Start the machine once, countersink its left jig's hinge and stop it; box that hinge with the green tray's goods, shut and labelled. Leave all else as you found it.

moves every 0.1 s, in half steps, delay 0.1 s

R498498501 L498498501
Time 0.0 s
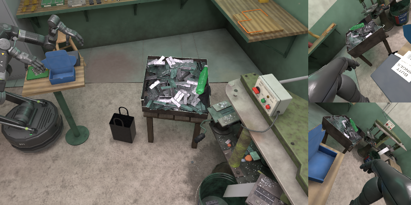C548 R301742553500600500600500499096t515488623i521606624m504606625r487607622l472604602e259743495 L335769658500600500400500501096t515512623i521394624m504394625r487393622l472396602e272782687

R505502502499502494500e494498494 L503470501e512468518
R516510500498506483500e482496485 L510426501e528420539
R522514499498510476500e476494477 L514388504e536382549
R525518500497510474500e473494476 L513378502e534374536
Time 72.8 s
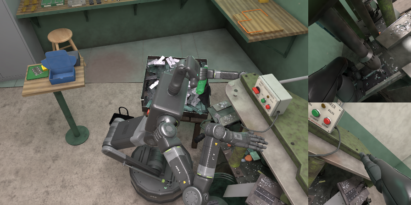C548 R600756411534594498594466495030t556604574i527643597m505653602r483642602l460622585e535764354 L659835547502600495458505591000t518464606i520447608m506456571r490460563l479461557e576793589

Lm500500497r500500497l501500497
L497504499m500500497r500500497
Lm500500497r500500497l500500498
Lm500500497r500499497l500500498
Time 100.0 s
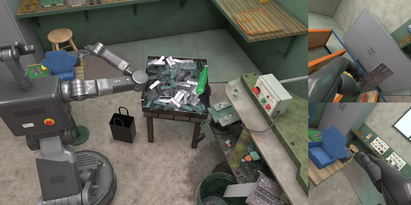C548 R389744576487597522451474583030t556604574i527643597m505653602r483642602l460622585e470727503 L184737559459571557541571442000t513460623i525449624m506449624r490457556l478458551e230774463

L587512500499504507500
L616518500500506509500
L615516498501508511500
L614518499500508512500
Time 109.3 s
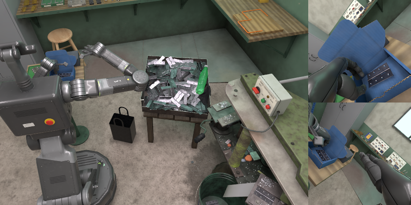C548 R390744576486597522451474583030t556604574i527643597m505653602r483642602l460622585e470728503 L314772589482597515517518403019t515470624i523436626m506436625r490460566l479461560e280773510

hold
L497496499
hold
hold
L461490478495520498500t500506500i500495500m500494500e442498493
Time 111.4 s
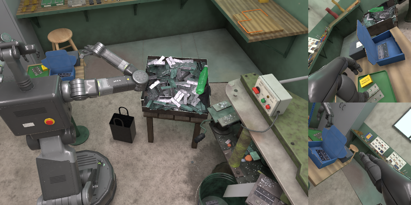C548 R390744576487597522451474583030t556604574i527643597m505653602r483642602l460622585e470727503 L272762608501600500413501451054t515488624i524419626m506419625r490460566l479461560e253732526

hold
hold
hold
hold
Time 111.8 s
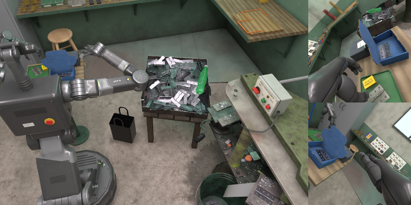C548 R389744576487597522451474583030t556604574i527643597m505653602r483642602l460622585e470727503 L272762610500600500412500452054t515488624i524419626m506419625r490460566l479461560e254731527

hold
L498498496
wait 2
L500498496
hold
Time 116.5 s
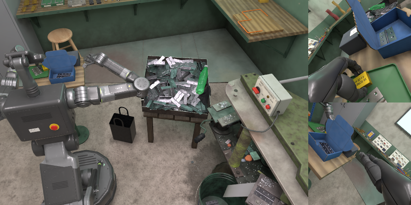C548 R390761576486597522451474583030t556604574i527643597m505653602r483642602l460622585e472740503 L278792619507600504413508451034t515476624i524427626m506428625r490460566l478461559e260758533

Lt501486496i499509498m500506498r500500497
Li499510498m500507498r500500497l501499497
Lt502487497r500500497
Lr500500497l500500498
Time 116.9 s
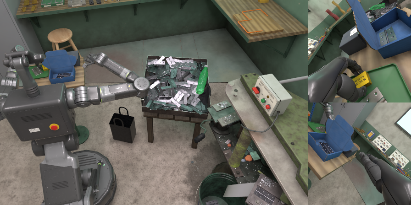C548 R390761576486597522451474583030t556604574i527643597m505653602r483642602l460622585e472740503 L278792619507600504413508451032t514474624i524427626m506427625r490460562l479460556e260758533

Lr500500497l500500498
hold
Lr500499497l500499498
hold
hold
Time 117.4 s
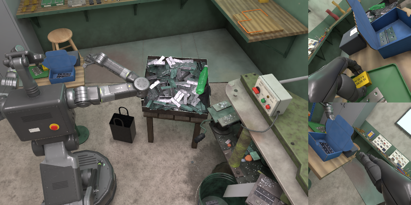C548 R390761576486597522451474583030t556604574i527643597m505653602r483642602l460622585e472740503 L278792619507600504413508451032t514474624i524427626m507427625r490459557l479459552e260758533

L495500496t503487497m499508498r499499499l500499499
L495498496
L495494496
L495492496r500498499l500500499
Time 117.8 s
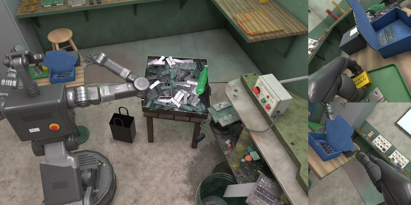C548 R390761576486597522451474583030t556604574i527643597m505653602r483642602l460622585e472740503 L278792619506600503413507451032t515474624i524427626m506428625r490459557l478458552e260758533

L498484496
L498476496
L495466496
L491464496
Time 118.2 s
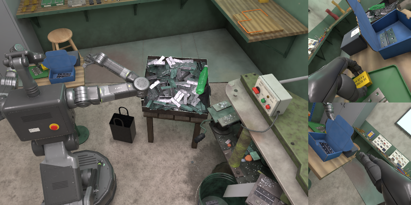C548 R389761576486597522451474583030t556604574i527643597m505653602r483642602l460622585e472740503 L277789618506600503413507451031t516475624i524429625m506429625r490457556l478458551e260757533

L492472498
hold
hold
hold
L484486470
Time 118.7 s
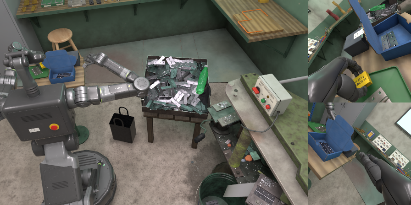C548 R389761576486597522451474583030t556604574i527643597m505653602r483642602l460622585e472740503 L277785618506600503413507450031t516475624i524429625m506429625r490457556l478458551e259755533

L465474441
L457468421
L464468417t500486497m500506498
L486470412
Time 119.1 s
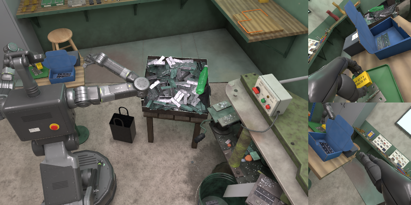C548 R389761576486597522451474583030t556604574i527643597m505653602r483642602l460622585e472740503 L271781608506600504413507450031t516475624i524429625m506429625r490457556l478458551e251765526

L505472406
L525474400e457544444
L537476402e446528443
L557480421497506499500e464516463
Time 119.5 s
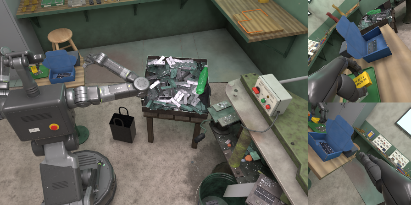C548 R390761576486597522451474583030t556604574i527643597m505653602r483642602l460622585e472740503 L272776590506600504413507450031t515475624i524429625m506429625r490457556l478458551e242774515

L576486447497512499500e489506488
L597492481499518498500e513492516
L610494505499522498500
L620498518499524498500
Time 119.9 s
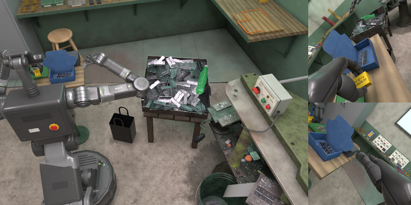C548 R389761576487597522451474583030t556604574i527643597m505653602r483642602l460622585e472740503 L288774582506600503410507458031t515475624i524429625m506429625r490457556l478458551e244774517

L621498520499524498500
L619498521500524500500
L612500521502524499500e554470543
L589510517502518499500e531468531
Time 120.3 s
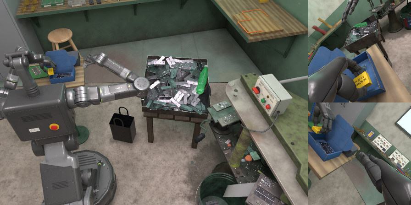C548 R390761576486597522451474583030t556604574i527643597m505653602r483642602l460622585e472740503 L311774586506600501404506473031t515475624i524429625m506429625r490457556l478458551e257770526

L557526512502512499500e510478515
L529536507e504498503
L512540505
L501544502
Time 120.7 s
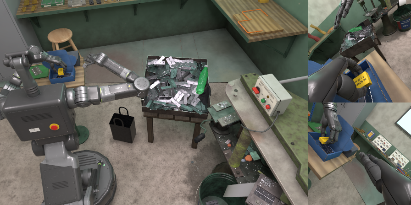C548 R390761576487597522451474583030t556604574i527643597m505653602r483642602l460622585e472740503 L322779588506600501402506481031t515475624i524429625m506429625r490457556l478458551e259768528

L498548501
L498550501
L498546501
L498530501
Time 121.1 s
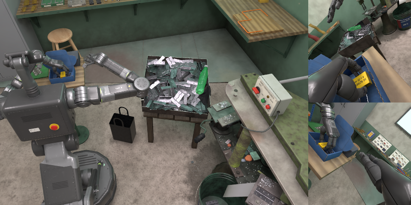C548 R390761576486597522451474583030t556604574i527643597m505653602r483642602l460622585e472740503 L323789589507600501402507481031t515475624i524429625m506429625r490457556l478458551e259772525

hold
hold
hold
Lt501493498i499504499m500503499
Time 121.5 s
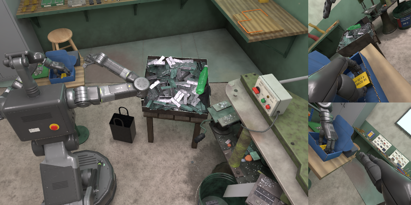C548 R390761576486597522451474583030t556604574i527643597m505653602r483642602l460622585e472740503 L323792589507600501402507481032t515476624i524429625m506429625r490457556l478458551e259773525

Lt501500500i500501500m500501500
Lt500501500i500499500m500499500
Lt500501500i500498500m500498500
Lt500501500i500497500m500497500
Lt500502500i500497500m500497500
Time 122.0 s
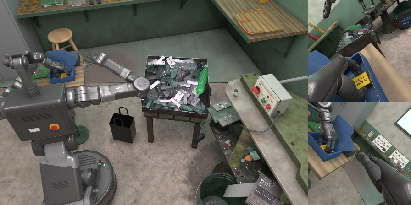C548 R390761576486597522451474583030t556604574i527643597m505653602r483642602l460622585e472740503 L323792589507600501402507480036t515478624i524427625m506427625r490457556l478458551e259773525

Lt500508500i500493500m500493500r500502504l500501503
Li500495500m500495500r500501503
Lr500502507l501502506
Lr500501505
